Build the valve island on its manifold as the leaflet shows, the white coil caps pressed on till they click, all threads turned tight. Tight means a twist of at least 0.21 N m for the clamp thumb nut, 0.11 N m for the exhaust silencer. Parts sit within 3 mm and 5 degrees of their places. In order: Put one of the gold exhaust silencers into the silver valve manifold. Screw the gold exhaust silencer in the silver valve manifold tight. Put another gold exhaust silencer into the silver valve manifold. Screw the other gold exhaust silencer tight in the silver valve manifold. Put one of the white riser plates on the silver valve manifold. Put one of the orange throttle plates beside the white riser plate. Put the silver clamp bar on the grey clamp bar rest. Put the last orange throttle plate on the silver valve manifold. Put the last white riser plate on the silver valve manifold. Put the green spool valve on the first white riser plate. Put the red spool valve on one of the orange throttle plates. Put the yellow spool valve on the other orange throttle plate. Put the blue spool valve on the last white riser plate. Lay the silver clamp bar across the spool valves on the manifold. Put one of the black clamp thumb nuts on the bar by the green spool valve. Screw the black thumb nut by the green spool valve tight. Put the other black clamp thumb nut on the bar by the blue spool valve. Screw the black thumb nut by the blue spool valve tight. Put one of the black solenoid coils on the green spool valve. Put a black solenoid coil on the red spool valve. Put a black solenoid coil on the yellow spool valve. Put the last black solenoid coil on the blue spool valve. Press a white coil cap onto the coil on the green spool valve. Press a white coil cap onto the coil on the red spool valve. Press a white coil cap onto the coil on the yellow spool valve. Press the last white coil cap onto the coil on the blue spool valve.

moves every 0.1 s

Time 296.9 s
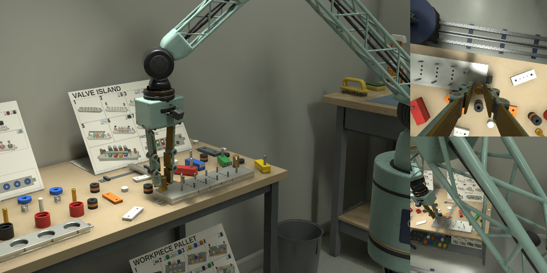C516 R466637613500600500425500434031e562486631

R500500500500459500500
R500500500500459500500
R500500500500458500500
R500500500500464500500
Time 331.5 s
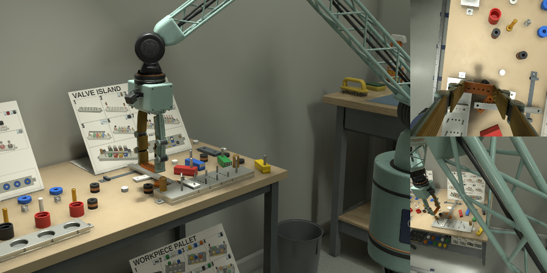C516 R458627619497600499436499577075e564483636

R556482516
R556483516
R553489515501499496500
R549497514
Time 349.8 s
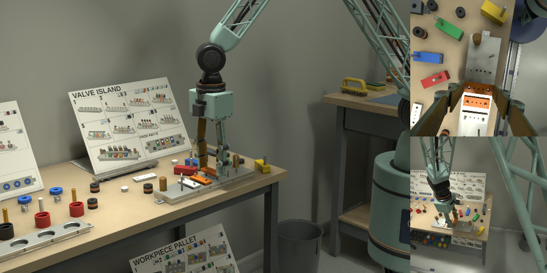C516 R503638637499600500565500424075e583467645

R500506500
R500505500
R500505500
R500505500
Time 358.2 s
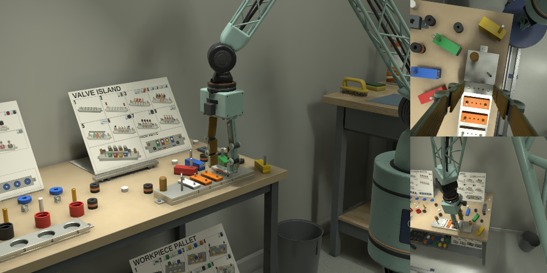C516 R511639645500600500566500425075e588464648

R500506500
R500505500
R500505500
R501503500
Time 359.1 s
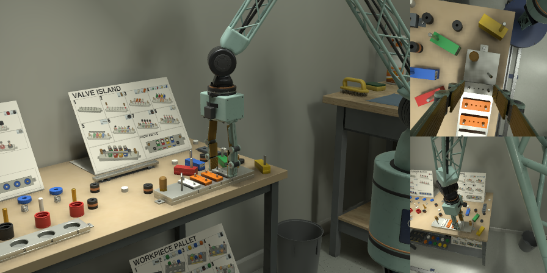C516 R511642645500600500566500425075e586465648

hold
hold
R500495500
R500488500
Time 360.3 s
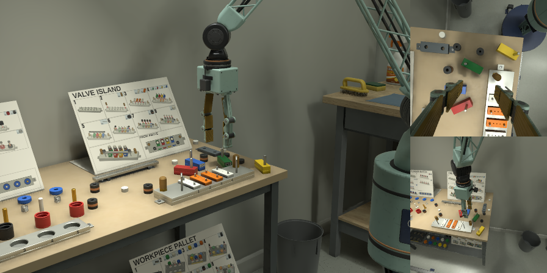C516 R508626671500600498561499421086e594461662

R496516529502502500500
R498515514
R500510504
hold
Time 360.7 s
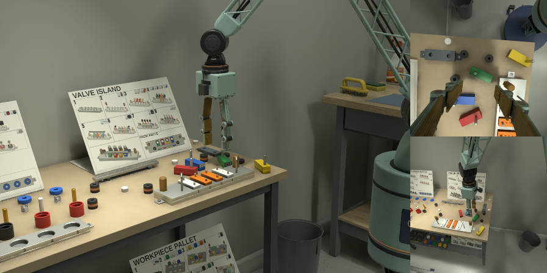C516 R507631679500600499560499420086e590464667

hold
hold
hold
R502496501500497500460
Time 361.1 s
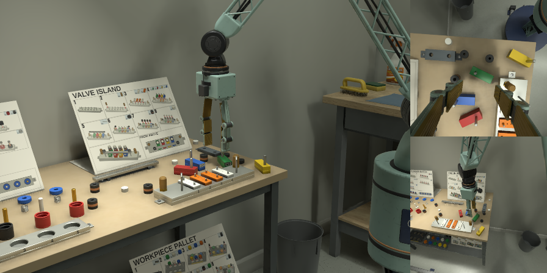C516 R507632679500600500560500420086e590464666

R503493502500493500460
R504494503500482500460
R504498502500471500460
R506501502500464500471
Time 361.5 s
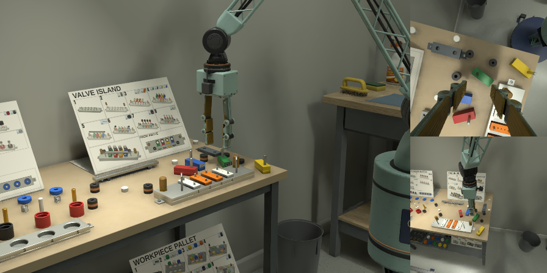C516 R509630680500600500578500438059e592462666

R507502503501461500500
R508503504501460500500
R508502503500461500500
R507502504500463500500
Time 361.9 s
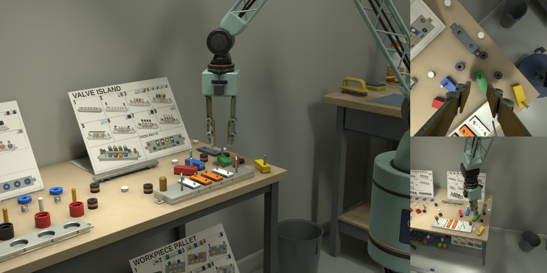C516 R512631681499600500600501491044e594461667

R506502504500466499500
R505502503500474499500
R504501501500483500500
R502500500501492500500
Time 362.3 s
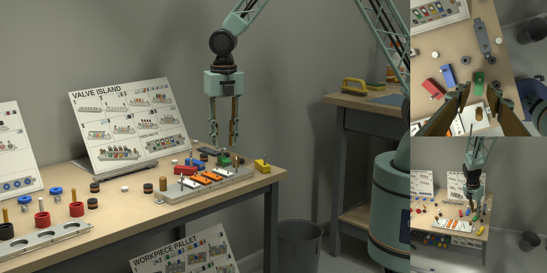C516 R514631682500600500595501530044e594461668

hold
hold
hold
R500503500
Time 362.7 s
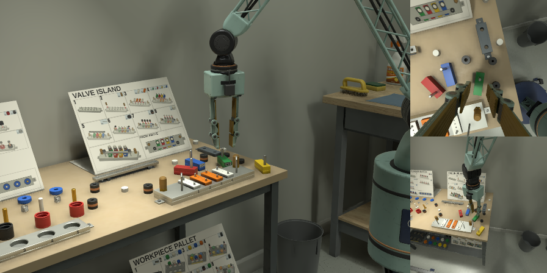C516 R514631682500600500595500532044e594461667

R500508501
R500515501
R500521500499501500500
R500523500
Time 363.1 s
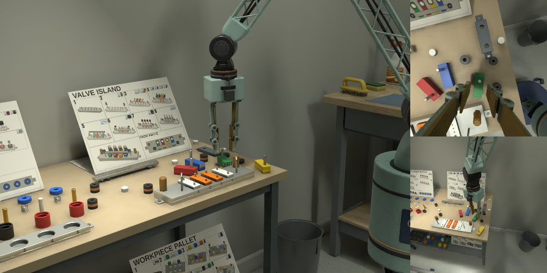C516 R514636683500600500595500532044e590463668

R501522500500500500500
R501517500
R500510500
R500504500
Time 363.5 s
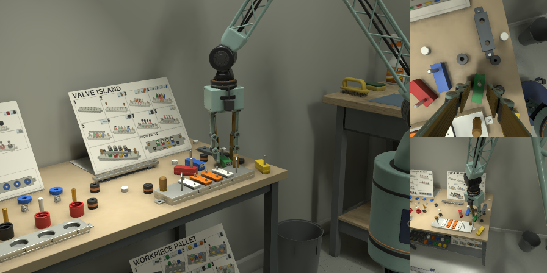C516 R514644683500600500595500532044e585467669

hold
hold
hold
R500500500500500500460
R500500500500500500460
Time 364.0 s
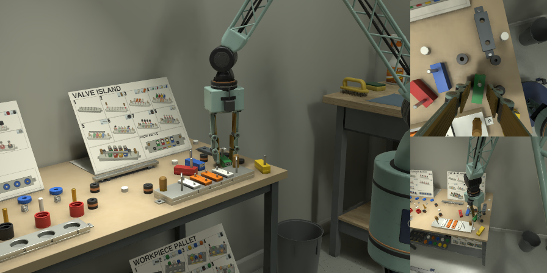C516 R514645682500600500595500532044e585467669

R500500500500500500460
R500500500500500500461
hold
hold
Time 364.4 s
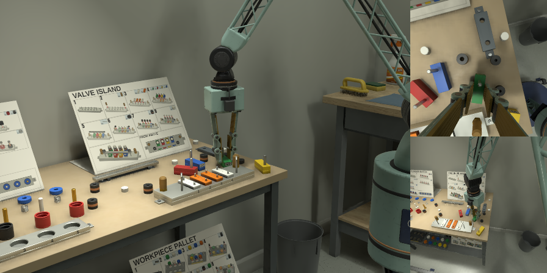C516 R514645682500600500595500532027e585467669

R500496500
R500489500
R498477496
R494466488
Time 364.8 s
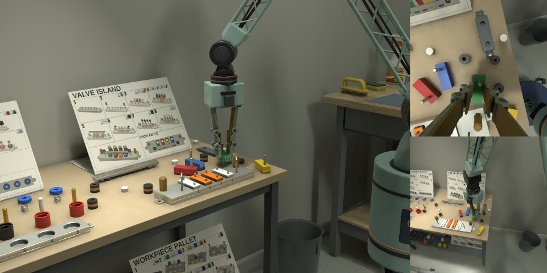C516 R514638681500600500595500531027e588465668

R488466475500497500500
R480479460500492500500
R475492450500489499500
R473499446500488499500
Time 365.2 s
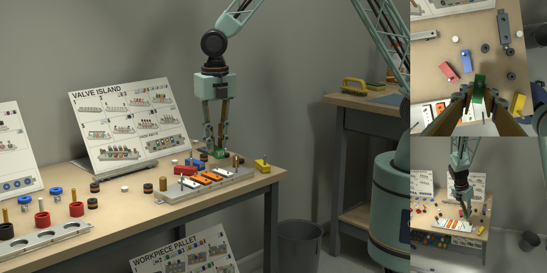C516 R507630667500600501592499540027e590463659

R474500445499489500500
R474501445498490501500
R474501446497490501500
R473500446497490501500
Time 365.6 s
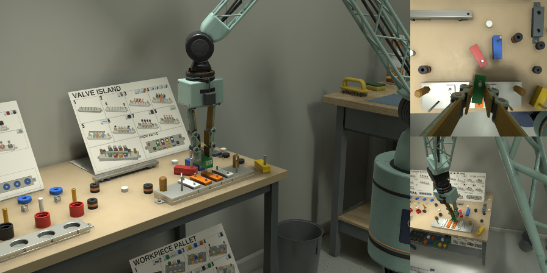C516 R496630645501600502584498554027e583467648

R474501447498490501500
R476501450498490501500
R481503462498492502500
R489506479
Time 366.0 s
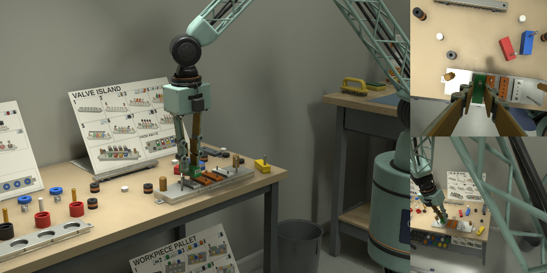C516 R486631623501600502576498565027e577472637

R496507492
hold
hold
R500500500
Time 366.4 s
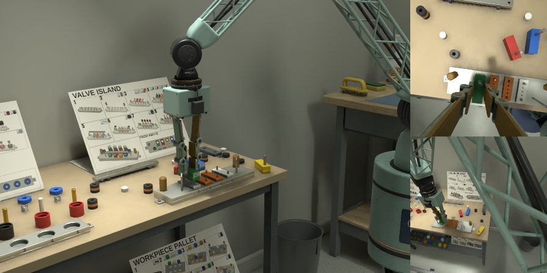C516 R485632623499600500576501565027e576473637

hold
hold
hold
R501500500
R501501500500499499500
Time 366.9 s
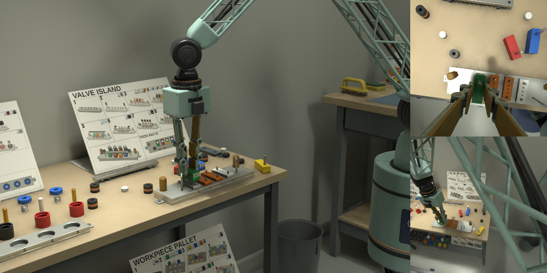C516 R485632622500600500576500565027e576473637

R501503500
R501505500
R501505500
R500505500
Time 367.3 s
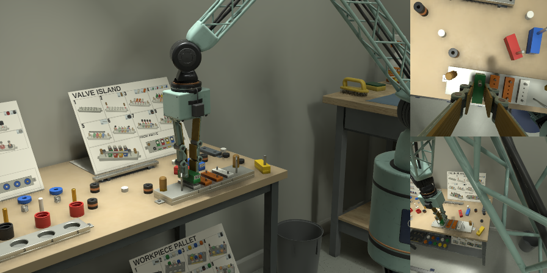C516 R485634622500600500575500566027e575474637

R501505500
R501505500
R501504500
R501503500
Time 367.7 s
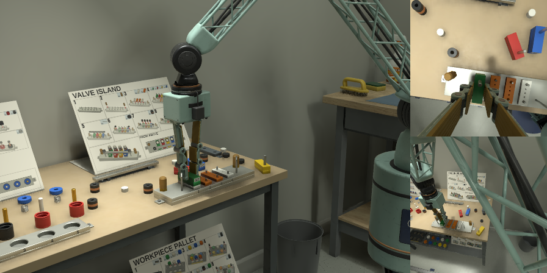C516 R485636622500600500575500566027e574475637

hold
hold
R500500500500500500500
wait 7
R500500500500500500511
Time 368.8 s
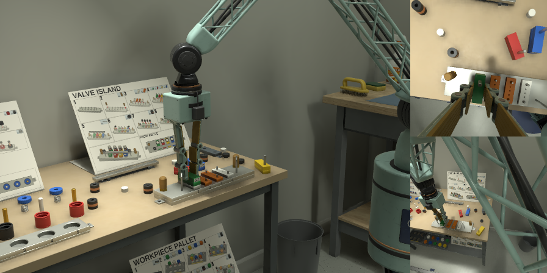C516 R485636622500600500575500566027e574475637

hold
hold
hold
R500498500
R500493500
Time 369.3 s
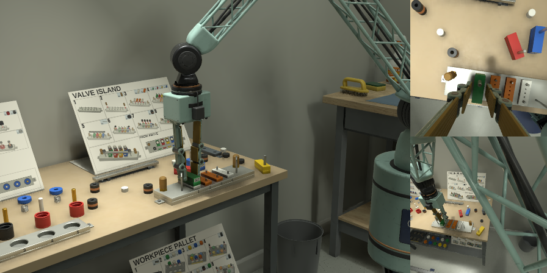C516 R485636622500600500575500566038e574475637

R501484500501500499500
R501469502
R500459506500502500500
R498466517500511500500
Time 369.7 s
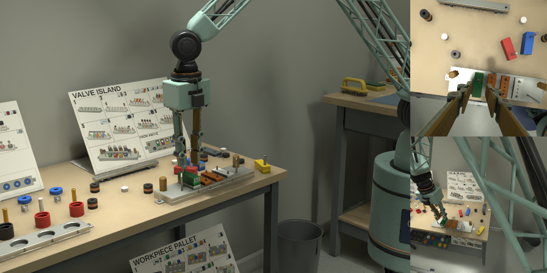C516 R486624623500600500576500565038e580470638

R496483528500522499500
R495502538500530499500
R495513546500535500500
R494519549500537500500
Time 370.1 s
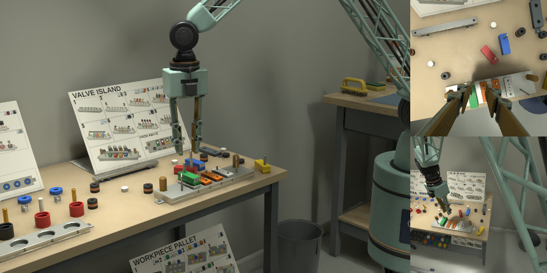C516 R484621636500600500593500536038e580470646

R494520548500536500500
R495518546501535500500
R496516541502531500500
R497512530502522501500
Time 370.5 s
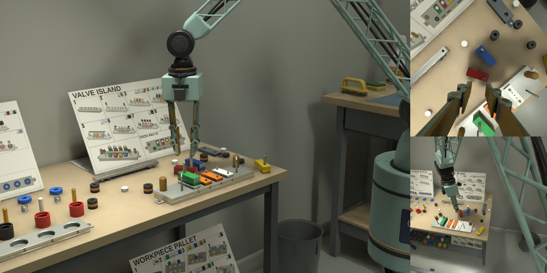C516 R481630657501600499598499479038e574473656

R498508519502513501500
R499503508501506501500
hold
hold
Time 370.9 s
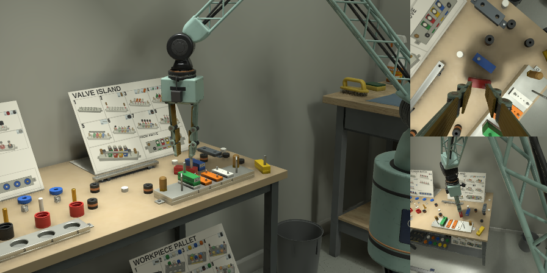C516 R481632662500600499594499467038e573474658

R500499500501499500540
R500500500501500500540
R500500500501500500540
R501500500500500500540
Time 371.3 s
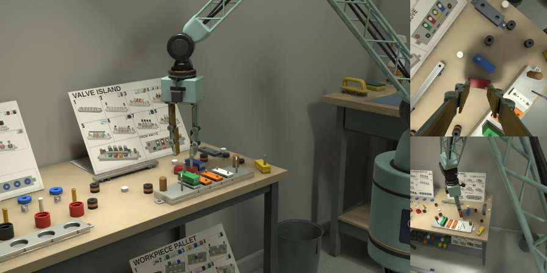C516 R481632662500600500595500467054e573474658

R500500500500500500538
hold
hold
hold
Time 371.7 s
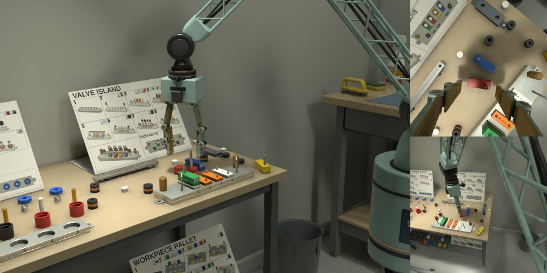C516 R481632662500600500595500467092e573474658

hold
R501502500
R501505500
R501512500
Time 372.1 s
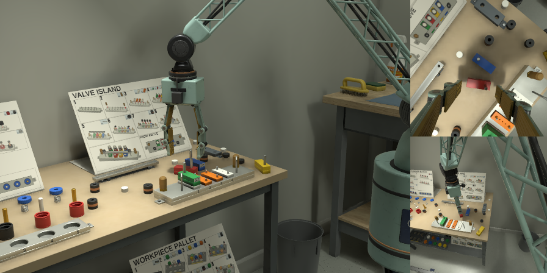C516 R481633662500600500595500467092e573475658

R500519500
R500524500
R500524500
R500520500
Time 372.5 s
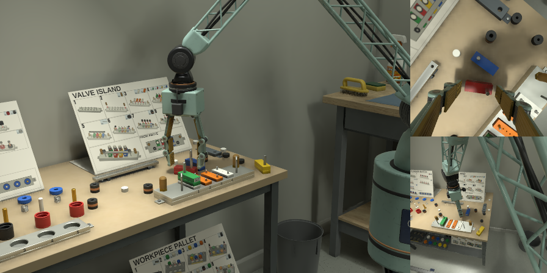C516 R481643662501600500595500467092e568478658

R500513500
R500507500
hold
hold
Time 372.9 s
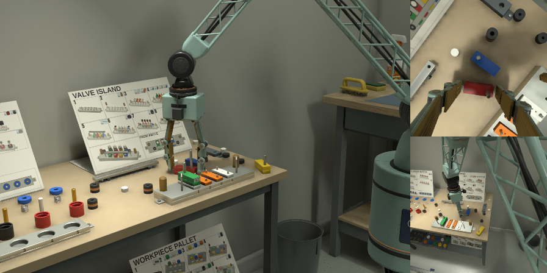C516 R481646662500600500595500467092e566480658

R500500500500501500460
R500500500500501500460
R500500500500500500460
R501500500500500500460
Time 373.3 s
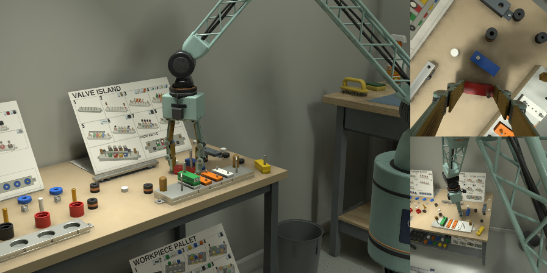C516 R481646662500600500594500467076e567480658

R500500500500500500460
R500500500500500500490
R500500500500500500490
R501496499500499500490
R501490497500498500500
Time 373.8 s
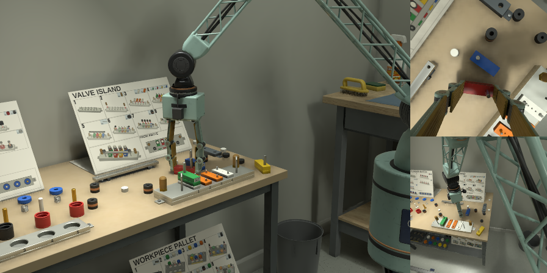C516 R481645662500600500594500467075e567480658

R502485493500489500500
R503485490500476500500
R505485487500466500500
R506483485500461500500
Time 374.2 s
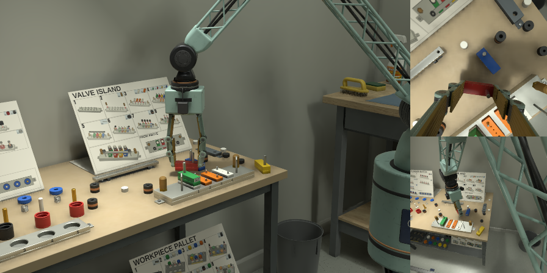C516 R483639658500600500600500498075e571476656

R507482483500460499500
R507483483500460499500
R507483482500460499500
R507482483500460499500
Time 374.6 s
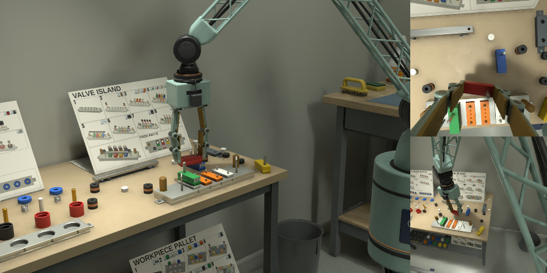C516 R485632651499600501584500555075e577472651

R507482483500461499500
R507482483500461499500
R507483482499460499500
R507483483499460499500
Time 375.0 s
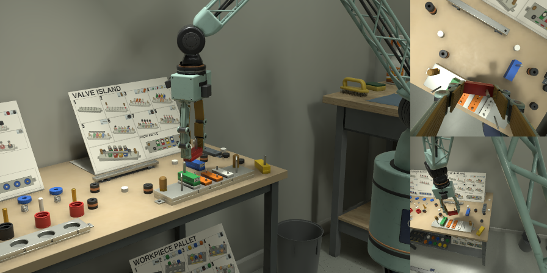C516 R488624644499600501539499592075e582468648

R507482483500460499500
R506482482500460499500
R506485484500460499500
R506488486499460499500
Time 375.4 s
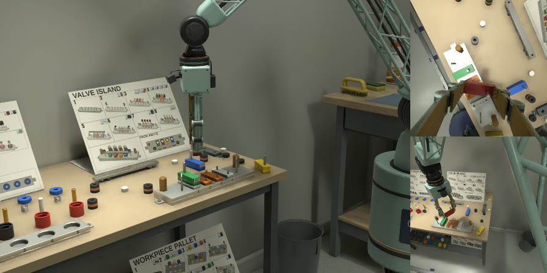C516 R491617637500600501480499598075e588464644

R505493487499462499500
R505498487500465499500
R504511488500475499500
R504526491500488500500
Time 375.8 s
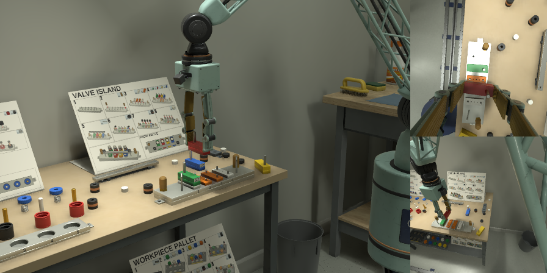C516 R494617631500600501436499577075e589464642

R501535495
R501534499
R501526501
R500519500
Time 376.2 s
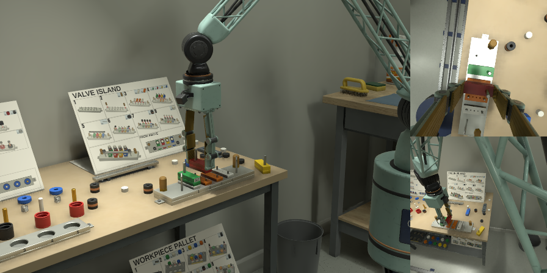C516 R494630630501600501434500575075e582469641

R500508500
R500503500
hold
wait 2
R500500500
